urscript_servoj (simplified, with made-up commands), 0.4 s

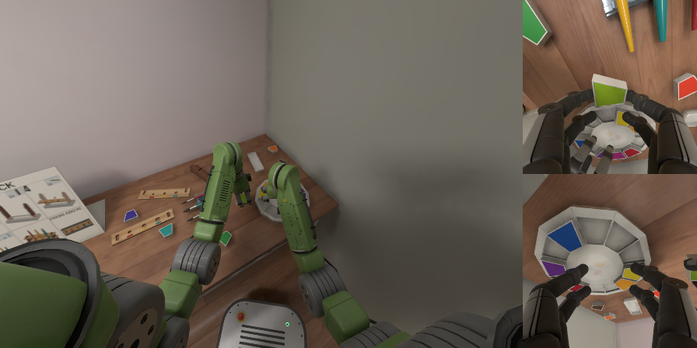R joints -27 1 39 87 124 133 57, 537 -2 92, 37 5 -93, -13 99 0, 60, tips 18 -38 147, 18 38 147, -18 38 147, -18 -37 147. L joints -4 -8 66 60 126 151 -37, 520 130 87, 5 -15 -99, 95 31 0, 43, tips 18 29 147, 18 -30 147, -18 -27 146, -18 28 146. Torso joints 645. Base. Camera 111 10 709, 66 8 -75, 12 -99 0
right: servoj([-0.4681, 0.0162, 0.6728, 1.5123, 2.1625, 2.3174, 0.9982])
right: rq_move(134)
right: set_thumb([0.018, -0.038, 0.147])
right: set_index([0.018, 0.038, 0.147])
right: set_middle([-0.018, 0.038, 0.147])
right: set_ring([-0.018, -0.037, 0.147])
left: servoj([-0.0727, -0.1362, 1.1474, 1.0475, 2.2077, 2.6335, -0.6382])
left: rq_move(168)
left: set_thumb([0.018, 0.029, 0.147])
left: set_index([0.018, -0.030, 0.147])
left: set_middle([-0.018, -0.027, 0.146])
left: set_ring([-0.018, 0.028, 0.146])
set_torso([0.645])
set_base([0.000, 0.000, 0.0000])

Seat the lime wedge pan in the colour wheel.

right: servoj([-0.4084, -0.1719, 0.7715, 1.6403, 2.2483, 2.3815, 0.6624])
right: rq_move(133)
right: set_thumb([0.018, -0.039, 0.147])
right: set_ring([-0.018, -0.038, 0.147])
left: servoj([-0.1178, -0.0803, 1.2184, 0.8536, 2.2128, 2.6185, -1.0040])
left: rq_move(199)
left: set_thumb([0.018, 0.027, 0.147])
left: set_index([0.018, -0.027, 0.147])
left: set_middle([-0.018, -0.028, 0.146])
set_base([0.000, 0.000, -0.0001])
